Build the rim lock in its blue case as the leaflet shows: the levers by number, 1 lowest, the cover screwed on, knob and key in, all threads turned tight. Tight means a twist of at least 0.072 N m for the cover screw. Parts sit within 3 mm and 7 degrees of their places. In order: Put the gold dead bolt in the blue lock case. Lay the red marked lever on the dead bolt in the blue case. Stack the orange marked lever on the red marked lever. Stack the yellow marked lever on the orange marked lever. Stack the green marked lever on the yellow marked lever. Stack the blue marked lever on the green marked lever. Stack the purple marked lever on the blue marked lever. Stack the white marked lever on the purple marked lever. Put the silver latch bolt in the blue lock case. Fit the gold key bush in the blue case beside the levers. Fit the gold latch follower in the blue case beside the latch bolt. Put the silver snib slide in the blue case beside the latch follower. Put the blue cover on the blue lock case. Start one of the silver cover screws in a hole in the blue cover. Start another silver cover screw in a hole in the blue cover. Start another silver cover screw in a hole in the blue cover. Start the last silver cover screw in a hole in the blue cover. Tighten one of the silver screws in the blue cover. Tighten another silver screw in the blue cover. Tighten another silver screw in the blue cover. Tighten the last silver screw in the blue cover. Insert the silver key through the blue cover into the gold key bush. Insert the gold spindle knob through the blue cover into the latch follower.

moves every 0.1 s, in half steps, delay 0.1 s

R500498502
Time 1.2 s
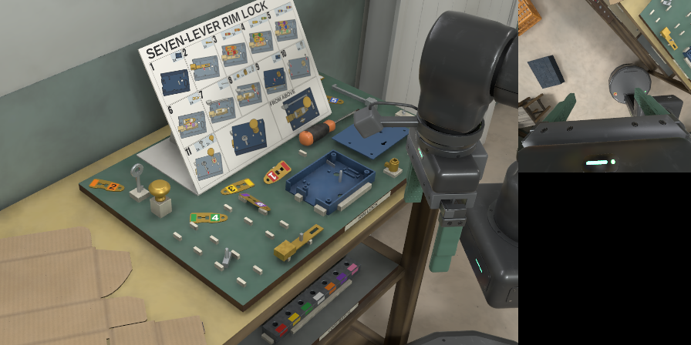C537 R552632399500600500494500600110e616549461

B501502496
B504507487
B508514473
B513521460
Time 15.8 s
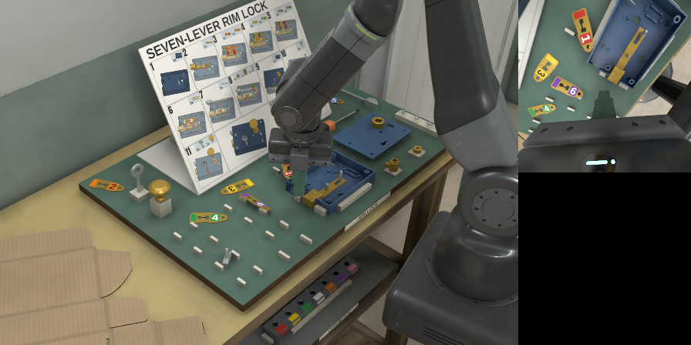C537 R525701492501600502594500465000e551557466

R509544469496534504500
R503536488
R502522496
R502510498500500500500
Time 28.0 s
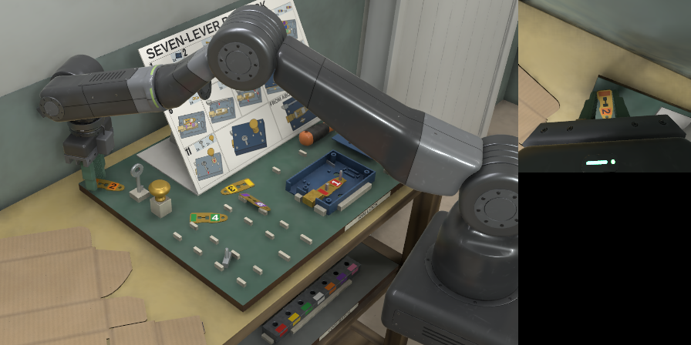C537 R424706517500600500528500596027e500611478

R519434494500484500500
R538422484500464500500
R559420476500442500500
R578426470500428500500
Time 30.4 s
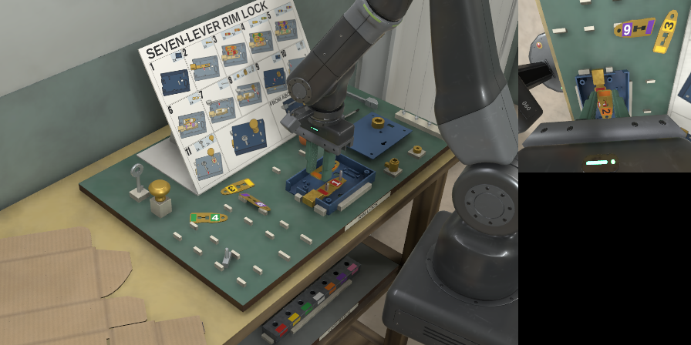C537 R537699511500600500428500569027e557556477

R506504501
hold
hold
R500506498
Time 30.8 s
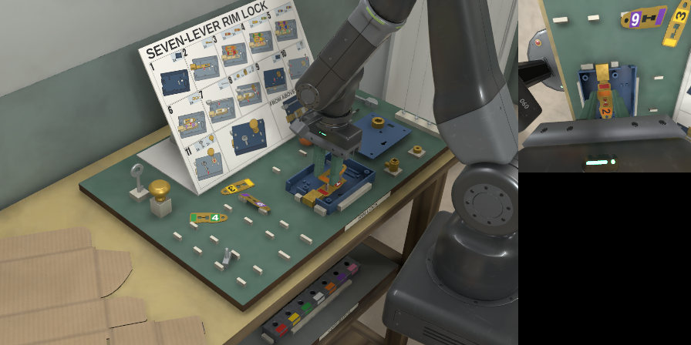C537 R537699511500600500428500569027e557557477

R500514498
R500518498
R500520498502500502500
R500524498
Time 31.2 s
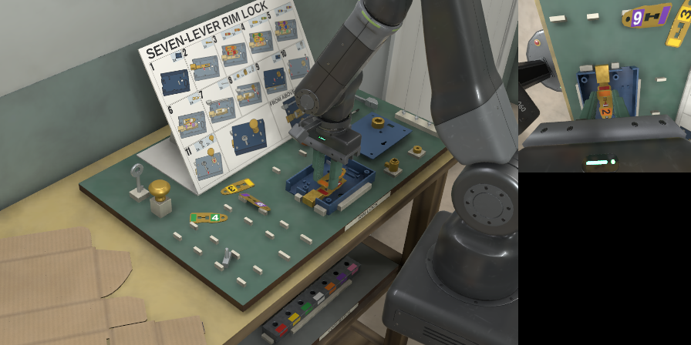C537 R537703511499600501428499569027e553559480

R500526500
R502516500
hold
hold
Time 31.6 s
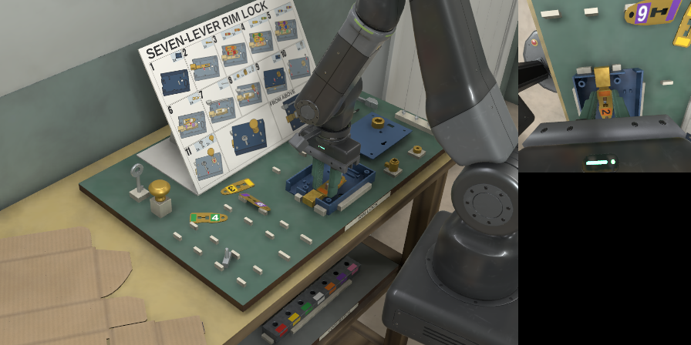C537 R537707511499600501428499569027e550561482

R502500498500502500510
R500500498500502500507
hold
hold
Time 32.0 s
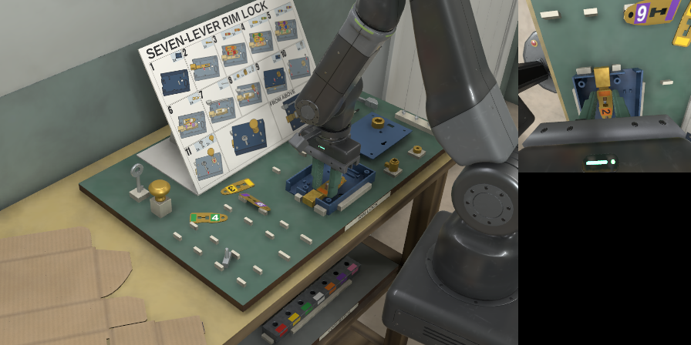C537 R537707511499600501428499570037e550561482

R502492500
R502480500
R502468500
R500460498
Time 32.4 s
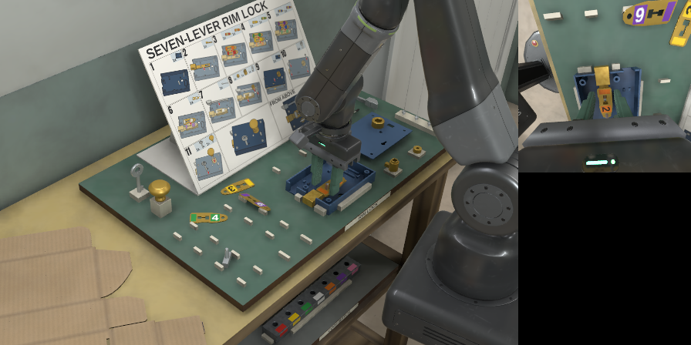C537 R537703511499600501428499570034e554559480

R486462500500502500504
R459472508500508498500
R432486513498512498500
R416500515498514500500
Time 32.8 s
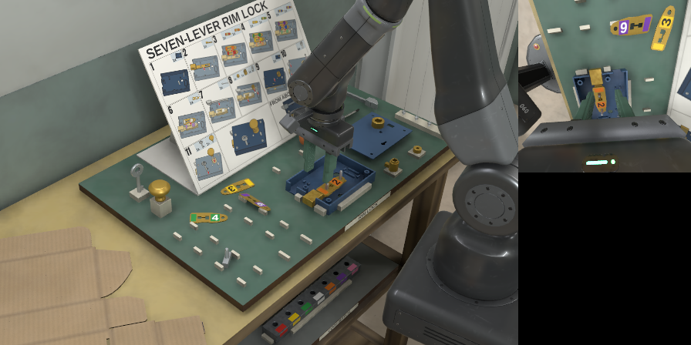C537 R529697513500600501432499573038e555557476

R412508516500516500500
R410510516500518500500
R412510514500516500500
R420514513498514500500
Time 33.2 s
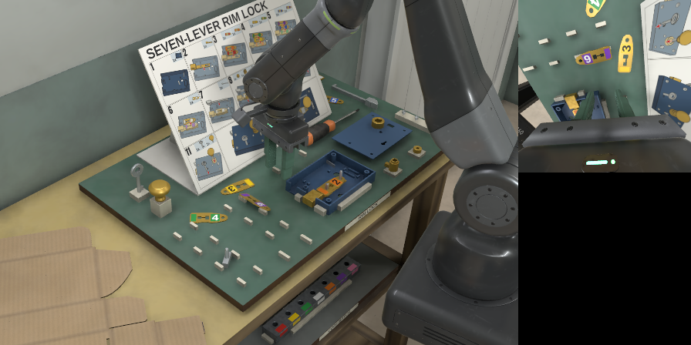C537 R507700517501600500442500582038e544563479

R438516511498512500500
R459516508500508502500
R479512504
hold
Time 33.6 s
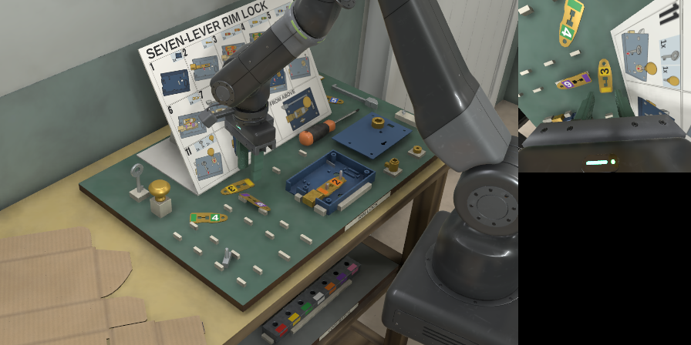C537 R499703518500600500446500584038e537568481

R500500500
R502498498500502500500
hold
hold
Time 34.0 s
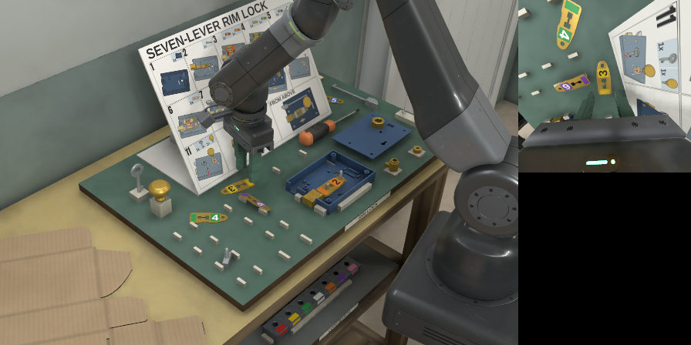C537 R499703518500600500447501585038e537568481

R500514500
R500528500
R500528498
R502520498500500500462
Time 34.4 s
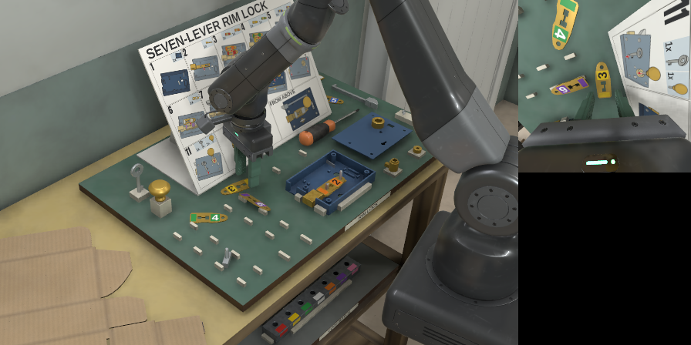C537 R499707518500600500447501585038e534571482

R502510498
hold
hold
hold
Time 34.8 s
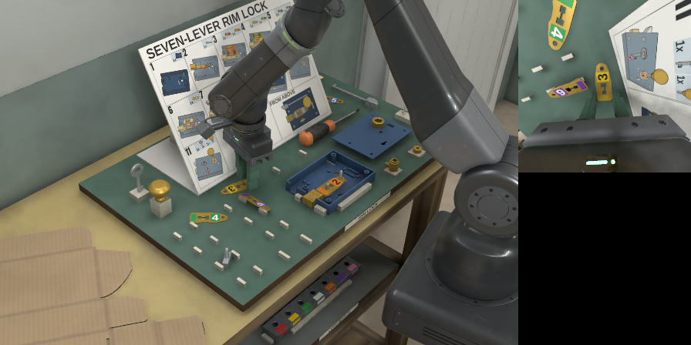C537 R499709518501600499447501585027e533572483

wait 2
R502488500
R502472498502502502500
R510454497502520502500
R523446494500542500500
R533454494500568500500
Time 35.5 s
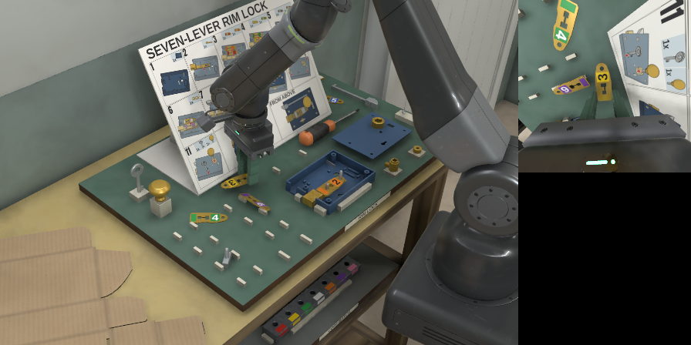C537 R500702518500600500456499590027e539566479

R541468492500586500500
R545480493500594500500
R545486493498596500500
R545492491498596500500
